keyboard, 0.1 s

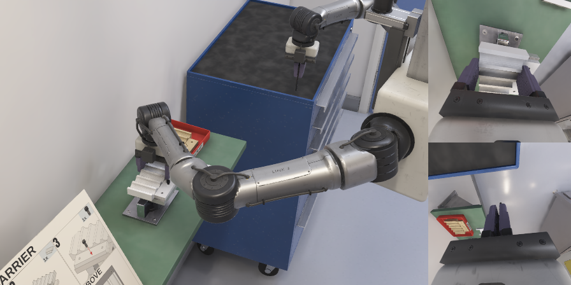R 300 991 1670, 0 100 -1, 96 0 -30, 4. L -127 1096 1302, 0 100 0, 93 0 -36, 72. Base. Camera 1205, 2 61 79, 100 -3 0

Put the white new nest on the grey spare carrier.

R> x4 L> z10
